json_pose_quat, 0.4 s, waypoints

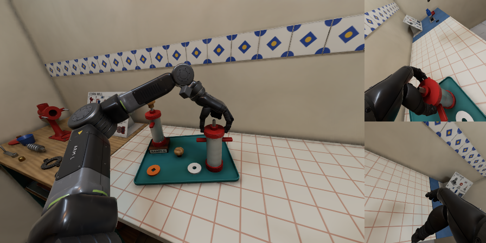R 527 -220 1140, 0 0 -100, 100 0 0, 96, tips 15 -12 123, 21 106 124, 4 106 125, -13 107 122, -28 104 102. L 497 311 1042, 0 0 -100, -64 77 0, 67, tips 15 -1 125, 23 -83 125, 6 -84 125, -10 -43 56, -22 -42 51. Head 47 21. Camera 135 67 1303, 58 68 -45, 72 -69 -11
{"right": {"position": [0.527, -0.220, 1.140], "rotation": [0.001, -0.707, -0.707, 0.002], "gripper": 0.096, "thumb": [0.015, -0.012, 0.123], "index": [0.021, 0.106, 0.124], "middle": [0.004, 0.106, 0.125], "ring": [-0.013, 0.107, 0.122], "little": [-0.028, 0.104, 0.102]}, "left": {"position": [0.497, 0.311, 1.042], "rotation": [0.002, -0.339, 0.941, 0.000], "gripper": 0.067, "thumb": [0.015, -0.001, 0.125], "index": [0.023, -0.083, 0.125], "middle": [0.006, -0.084, 0.125], "ring": [-0.010, -0.043, 0.056], "little": [-0.022, -0.042, 0.051]}, "head": [0.813, 0.369]}

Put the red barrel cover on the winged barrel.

{"right": {"position": [0.528, -0.220, 1.140], "rotation": [0.001, -0.706, -0.708, 0.002]}, "left": {"position": [0.494, 0.312, 1.033], "rotation": [-0.001, 0.105, 0.994, 0.002], "gripper": 0.053, "thumb": [0.017, -0.042, 0.121], "index": [0.022, -0.063, 0.123], "middle": [0.006, -0.065, 0.121]}, "head": [0.805, 0.369]}
